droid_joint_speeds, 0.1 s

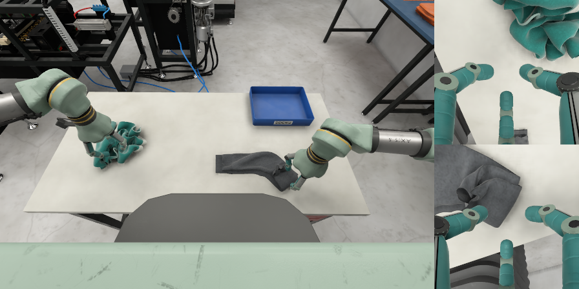R joints 70 60 -100 130 -143 89 14, 342 -269 915, 2 1 -100, -84 -55 -2, 52, tips 0 -34 147, 29 17 146, -29 17 147. L joints 77 66 -91 115 -130 97 46, 415 344 984, 0 0 -100, 91 42 0, 36, tips 0 26 147, 23 -13 146, -22 -13 147. Torso joints 482. Base. Head 0 57. Camera 95 0 1504, 54 0 -84, 0 -100 0

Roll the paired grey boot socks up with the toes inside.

[-0.07, -0.05, -0.02, -0.07, -0.09, -0.08, 0.01, 0.64, 0.000, 0.000, 0.000, 0.000, 0.000, 0.000, 0.000, 0.000, 0.000, 0.00, 0.00, 0.00, 0.00, 0.00, 0.00, 0.00, 0.74, 0.000, 0.000, 0.000, 0.000, 0.000, 0.000, 0.000, 0.000, 0.000, 0.000, 0.000, 0.000, 0.00, 0.00, 0.00]
